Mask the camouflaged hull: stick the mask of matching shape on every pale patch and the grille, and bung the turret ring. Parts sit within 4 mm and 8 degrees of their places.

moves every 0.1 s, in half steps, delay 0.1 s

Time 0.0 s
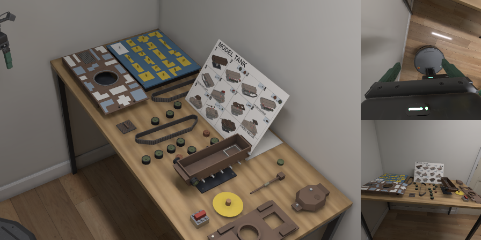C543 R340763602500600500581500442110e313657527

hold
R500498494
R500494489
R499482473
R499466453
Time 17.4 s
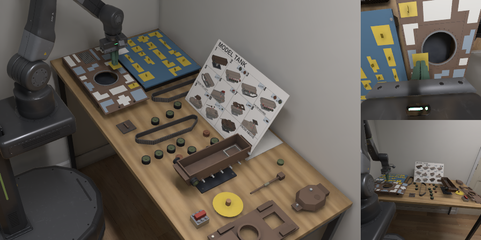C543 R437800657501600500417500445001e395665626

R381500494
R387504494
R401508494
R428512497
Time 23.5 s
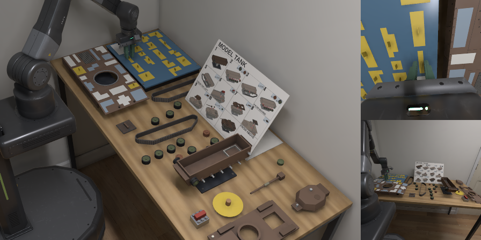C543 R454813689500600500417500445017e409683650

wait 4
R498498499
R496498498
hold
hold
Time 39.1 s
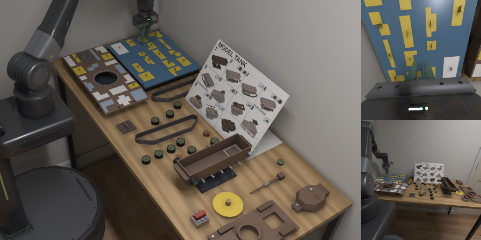C543 R474803714499600499417499445017e418697661

R519530511
R505530503
R501530498
R499522497
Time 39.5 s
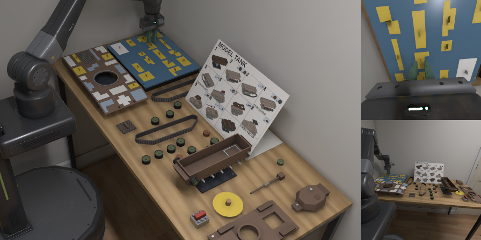C543 R478809717500600500417499445017e421702663

R499514497
R499506497
hold
hold
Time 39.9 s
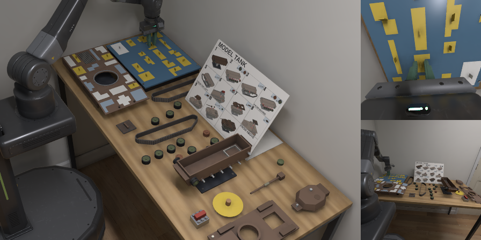C543 R478813717500600500417500445017e421703664

R499498497500500500483
hold
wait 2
R498496499
R498488499
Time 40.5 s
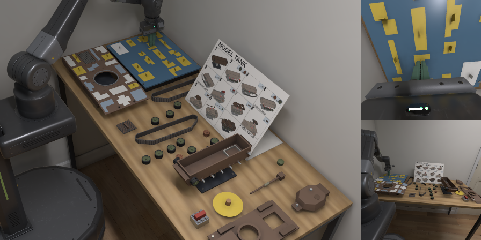C543 R478813717500600500417499445001e421704664

R498474499
R496460494
R495448487
R491448464
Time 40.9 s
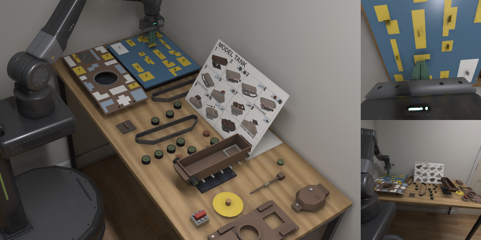C543 R478809717500600500417500445001e420701663

R481456438
R473472414
R470488397
R467496389
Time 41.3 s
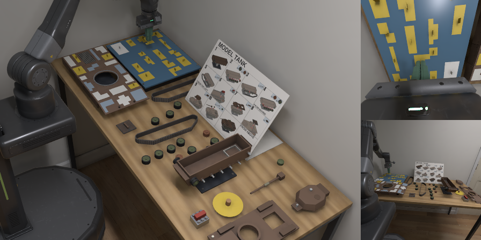C543 R474800705500600500417500445001e416690654

R466498386
R465498388
R465500388
R465498388
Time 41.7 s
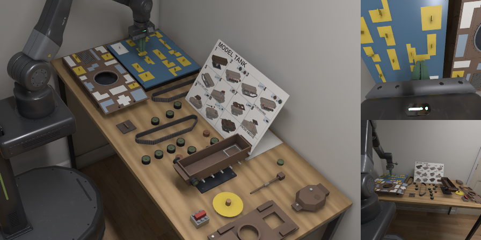C543 R466800679500600500417500445001e411676638

R465498388
R466500390
R468504396
R474508416
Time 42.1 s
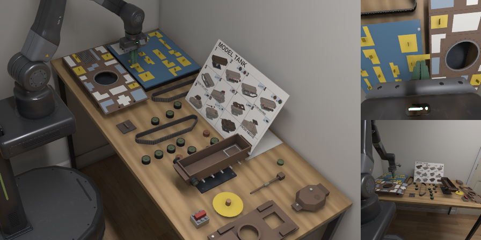C543 R460800658500600500417500445001e408670629

R481512442
R491516469
R495516487
R499514497
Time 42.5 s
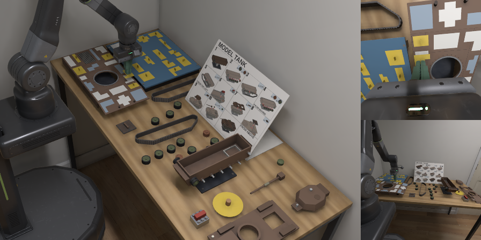C543 R456802644500600500417500445001e407668624

R498510499
R498506499
hold
hold
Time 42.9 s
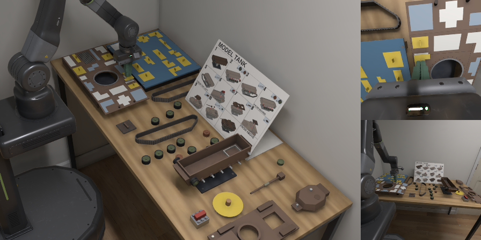C543 R456805644500600500417500445001e409669625

R500500500
R500506500
R501512498
R501516498
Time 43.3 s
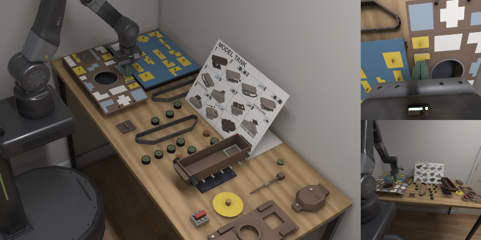C543 R456806644500600500417500445001e409669625

R500514500
R498510499
R498506499
hold
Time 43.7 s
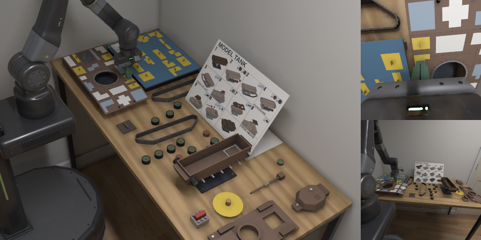C543 R456808644500600500417500445001e412671627

hold
R498500499
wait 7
R498500499500500500516
R498502499
hold
R498504499
hold
hold
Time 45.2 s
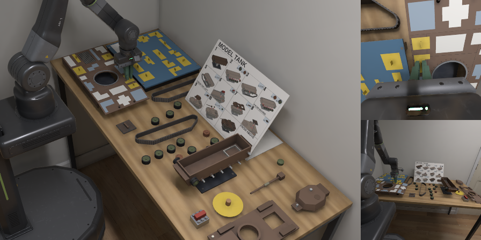C543 R456809644500600500417500445016e412671627

R499496497
R499490497
R500482500
R505474507501496498500
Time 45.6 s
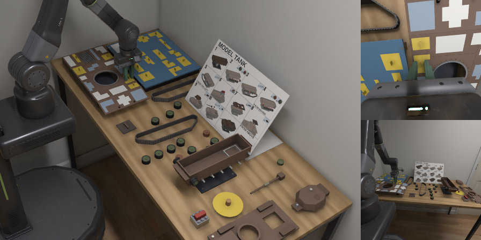C543 R456808644500600500417499445017e411670626

R514468518501486498500
R532472540500470500500
R552480563500452500500
R569490582500438500500
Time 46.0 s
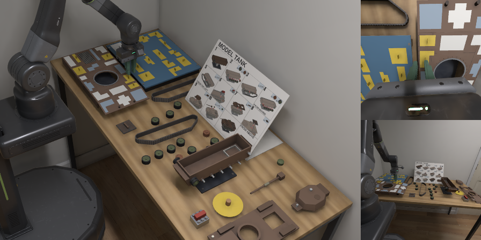C543 R460802648500600500423500436017e410670626

R578496591500430500500
R582500597500426500500
R582500597500424500500
R582498597500424500500
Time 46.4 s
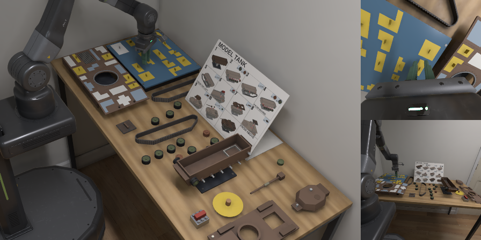C543 R478801670500600500470499405017e421681639

R580498596502426501500
R582500597503426499500
R580504592503428499500
R570512580501436498500
